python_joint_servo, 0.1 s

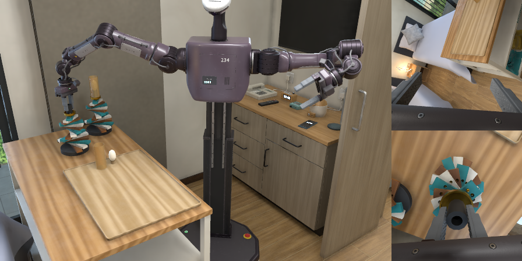R joints -20 116 -105 66 50 43 -130, 19 -775 249, 1 1 -100, 94 -33 1, 29. L joints 92 100 -69 107 -77 60 158, 387 331 473, 20 -84 -50, -55 33 -77, 110. Torso joints 866. Base. Camera 1786 100 951, -91 -11 -41, -12 99 0
right.servo_j([-0.354, 2.032, -1.840, 1.146, 0.875, 0.742, -2.273])
right.gripper.move(0.029)
left.servo_j([1.600, 1.744, -1.208, 1.867, -1.348, 1.049, 2.757])
left.gripper.move(0.110)
torso.move(0.866)
base.move(0.000, 0.000, 0.000)

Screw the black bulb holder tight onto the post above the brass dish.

right.servo_j([-0.269, 2.058, -1.837, 1.182, 0.759, 0.777, -1.995])
right.gripper.move(0.025)
left.servo_j([1.600, 1.745, -1.208, 1.868, -1.349, 1.049, 2.757])
